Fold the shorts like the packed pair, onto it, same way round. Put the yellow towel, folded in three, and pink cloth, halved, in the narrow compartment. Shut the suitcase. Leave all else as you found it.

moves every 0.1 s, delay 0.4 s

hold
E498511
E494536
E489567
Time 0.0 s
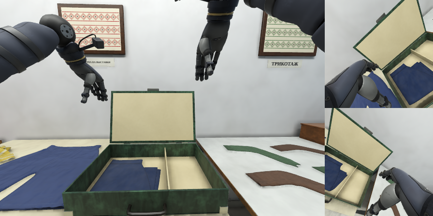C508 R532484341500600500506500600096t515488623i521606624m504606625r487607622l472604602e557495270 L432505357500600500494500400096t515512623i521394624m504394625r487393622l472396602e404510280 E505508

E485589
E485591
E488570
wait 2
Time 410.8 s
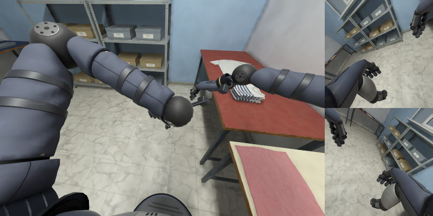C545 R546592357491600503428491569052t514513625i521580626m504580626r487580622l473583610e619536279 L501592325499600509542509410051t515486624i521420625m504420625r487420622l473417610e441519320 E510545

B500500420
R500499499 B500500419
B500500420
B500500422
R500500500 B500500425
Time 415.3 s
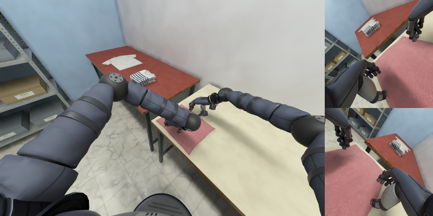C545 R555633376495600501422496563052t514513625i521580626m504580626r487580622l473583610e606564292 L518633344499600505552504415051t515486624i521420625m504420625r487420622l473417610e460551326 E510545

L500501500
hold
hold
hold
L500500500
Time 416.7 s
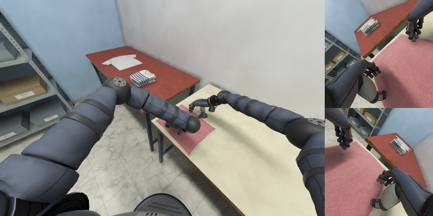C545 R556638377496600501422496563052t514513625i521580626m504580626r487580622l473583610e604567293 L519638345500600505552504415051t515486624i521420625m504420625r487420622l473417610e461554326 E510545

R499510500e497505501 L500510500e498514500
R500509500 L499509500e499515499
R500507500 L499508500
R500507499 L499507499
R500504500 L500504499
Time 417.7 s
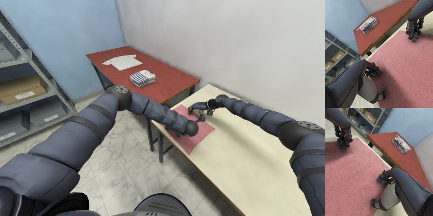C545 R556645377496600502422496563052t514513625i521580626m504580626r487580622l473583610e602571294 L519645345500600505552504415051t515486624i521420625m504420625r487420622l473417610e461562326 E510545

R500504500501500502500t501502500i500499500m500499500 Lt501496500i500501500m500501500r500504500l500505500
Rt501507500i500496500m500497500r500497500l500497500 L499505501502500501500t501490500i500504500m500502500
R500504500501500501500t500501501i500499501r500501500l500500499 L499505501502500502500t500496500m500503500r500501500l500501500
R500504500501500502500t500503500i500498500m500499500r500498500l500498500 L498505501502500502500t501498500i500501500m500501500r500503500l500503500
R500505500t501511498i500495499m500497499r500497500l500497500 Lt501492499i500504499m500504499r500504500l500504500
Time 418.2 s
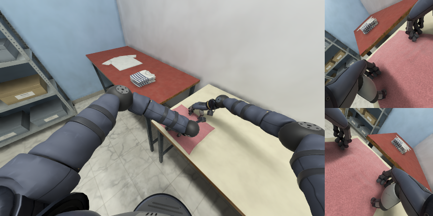C545 R556645378494600503422494562045t515517624i521576625m504577625r487574622l473576610e603572293 L519645345499600506552506415045t515484624i521423625m504423625r487425622l473422610e462562326 E510545

R500505501501500502500t500501500i500499500m499500500r500496500l500496500 L499506501502500502500t500497500i500504500m500505500r500503500l500503500
R499505501t500505500i500497500m500498500r500497500 Lt500497501
R500505500501500501500t500499501m500498500 Lt501500501i500498501m500499501r500501500l500501500
R500505500501499501500t500501501i500497500m500495500 L498506501502500501500t501493500i500502500m500501500r500503500l500503500
R500505501501499502500t500502501i500496500r500498500l500498500 L498506501502500502500t501488498i500505499m500502499
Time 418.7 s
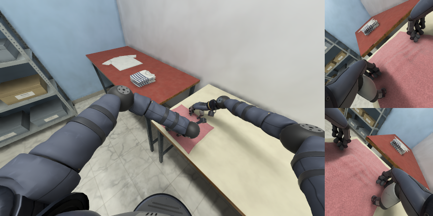C545 R556644378492600504422491563038t515521624i521573625m504574625r487572622l473574609e604573293 L519644345498600508552508415039t515480624i521427625m504426625r487428622l473426610e462562326 E510545

R500506501t500503500m500496500 Lt502483496i499509498m500505498l500503500
R500506500501500501500t500501500i500499500m500499500r500496500l500495500 L499506502501500502500t501488497m500504499r500503500l500503500
R500506499501500501500t500508498i500496499m500498499r500496500 L500504502502500501500t501491498i500506499m500504500r500503500l500503500
R500506499t501511497i500494498m500497499l500496500 L500502501502500501500t499508504i501499502m500502502r500504500l500503500
R500506500501500502500t500500501i500498501m500498501 Lt499509504i501499502m500503501
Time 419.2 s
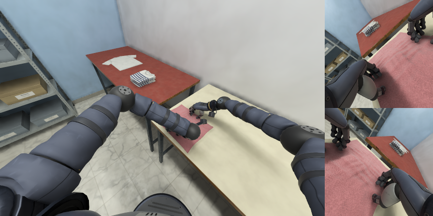C545 R556644378490599506422489562029t515525624i521568625m504570625r487568622l473570609e604574292 L519644345497599511551511415029t515474624i521431625m504429625r487432622l473430610e464563326 E510545

Rt500498502i500499501m500497501r500497500l500497500 L500502500501500501500t499507504i500500502m500504501r500503500l500503500
Ri500499501m500496501 L500504499501500501500t499509503i499500500m500501500r500504500l500504500
R500505499501500501500t499499502i500495500m500495500r500496500l500497500 L500504499501500501500t499500500i499505498m500502499r500505500l500505500e501507499
R501505499501500502500t499500501m500495500 L500504500501500501500t500492497i500509497m500505498r500504500l500505500
Rt499499500i500499499m500499499r500496500l500496500 L500504500501500501500t500492497
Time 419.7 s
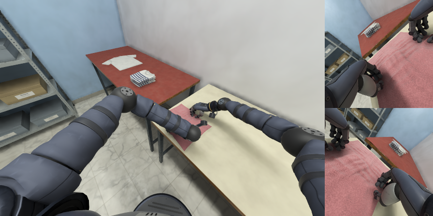C545 R556645377489599507423486562013t516536622i521562624m504566624r487563622l473565609e605575290 L519645345495599513551514415008t516460621i521438625m504435625r487437622l472435610e465563325 E510545

Rt500506498i500496498m500497499r500495500l500495500 Lt501492498i500506499
Rt501512496i499492497m500496498 Lt501493498i500505499m500503500r500501500
Rt501516494i499490497m500494498 Lt501493497r500501500
Rt501512496 Lt501492497i499506498m500503499r500502500l500501500
Rm500497499 Lm500504499r500502500l500502500
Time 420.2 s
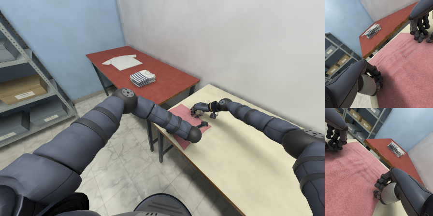C545 R556644378486599510423483562008t516537624i521558625m504560625r487558622l473561609e606576290 L519645345493599515551517416000t516456620i521444623m504440624r487443622l472441610e466564325 E510545

Rr500499500l500499500
Rt501512495i500491497m500497499 Lt501492497i500507497r500501500
Rm500496499l500498500 Lr500501500
Rr500499500 Ll500501500
hold
Ri499491497
hold
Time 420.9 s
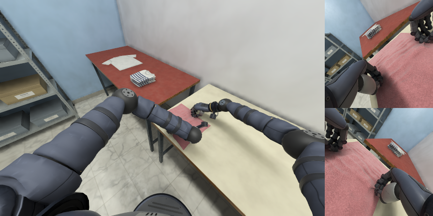C545 R556645377486598509423483562000t516543622i521556624m504556624r487553622l473555609e606576289 L519645345493598516551518416000t516454621i521445624m504443624r487446622l472444610e466564325 E510545

Rt501513495
R500503500500500500500m501496499r500499500
hold
Rt501512496l500499500
Rt501509497i499492498m500497499 L499501500
R500501500t500507497i499493498m500498499 Li499507498m501503499
R500500500t500504498i500495498m500499499r500501500l499502500 L500499500t500496499i499505499m501502500r500499500l500499500
R500499500t500497500i500501499m500503500r500506500l499506500 L500498500t499506502i500499500m500498501r500495500l500495500
R501497500t499492502i500505500m500505501r500508500l500506500 L500497500t499512503i500496501m500496501r500493500l500495499
R500496500t499490502i500506501m500506501r500509500l500507500 L500496500t500513503i500494501m500495501r500493500l500494499
R499495500499500499500t500490502i500507501m500506501r500508500l500508500 L499495501499500499500t500512502i500493501m500494501r500494500l500493500
R499495501499500498500 L499494502498500499500t500506501m500497500
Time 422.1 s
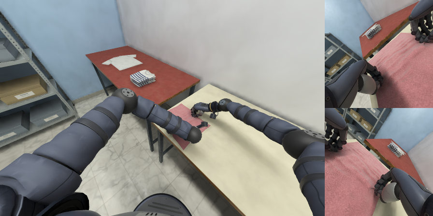C545 R556644377485598510423483562000t516542623i521555625m504555625r487552622l473553609e606576289 L519645345493598516551517416000t516454621i521445625m504443624r487446622l472445610e466564325 E510545

R497494503498500498500t500494500i500506500m500505500r500506500l500507500 L498494503497500499500t500507500i500494500m500494500r500494500l500493500
R496495503498500498500t500498500i500503500m500502500r500502500l500503500 L497495503497500498500t500503500i500497500m500497500r500497500l500497500
R496496504498500497500t500494500i500506500m500506500r500506500l500507500 L496496504498500498500t500507500i500494500m500493500r500493500l500493500
R496497504498500497500t500497500i500503500m500503500r500503500l500503500 L496497504498500499500t500503500i500497500m500497500r500497500l500497500
R496498505498500498500t500493500i500506500m500507500r500506500l500506500 L496498505497500499500t500506500i500494500m500494500r500494500l500494500
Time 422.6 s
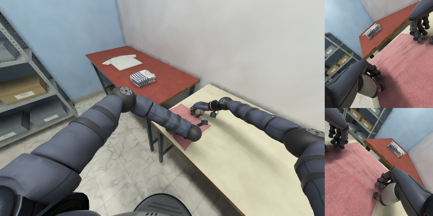C545 R556643377486599509423484562016t515531624i521562625m504563626r487563622l472564609e606574289 L519643345493599515551516416015t515468624i521438625m504438625r487438622l472436609e464563325 E510545

R496500505498500498500t500497500i500502500m500502500r500502500l500502500 L495500506497500498500t500503500i500497500m500497500r500497500l500497500
R495501506499500498500t500494500i500506500m500506500r500506500l500506500 L493501508498500498500t500506500i500494500m500495500r500494500l500494500
R494501506499500498500t500497500i500503500m500502500r500503500l500503500 L493501508498500499500t500504500i500497500m500497500r500497500l501497500
R494501506498500498500t500494500i500506500m500506500r500506500l500506500 L493501508498500499500t500506500i500495500m500495500r500495500l501495500
R495501505498500498500t500497500i500502500m500502500r500502500l500502500 L494502507497500498500t500503500i500497500m500497500r500497500
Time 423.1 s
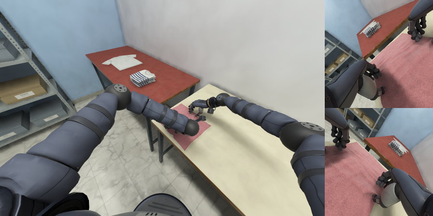C545 R554641379491600505422490562030t515524625i521570625m504570626r487570622l472572609e603571293 L517641347496600509551510415030t515476624i521430625m504430625r487430622l472428609e460561326 E510545

R496501504498500498500t500494500i500505500m500506500r501505500l500505500 L495502505497500498500t500505500i500495500m500495500r500495500l500495500
R497502503499500498500 L497502504498500499500t500504500
R499503501 L499503502
R500504500500500499500 L500504500
R500505500 L500505499
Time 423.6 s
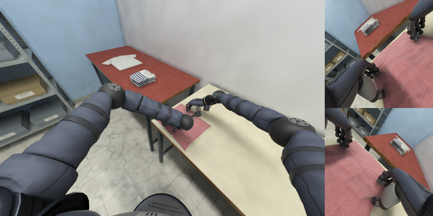C545 R551641382495600501422495563044t515517625i521577626m504576626r487577622l472579609e597571297 L514641351499600505552504414044t515483624i521423626m504423625r487423622l473421609e454561327 E510545

R499506500 L500506499
R500505500 L500505500
R500503500 L500503500
hold
Lt501500500
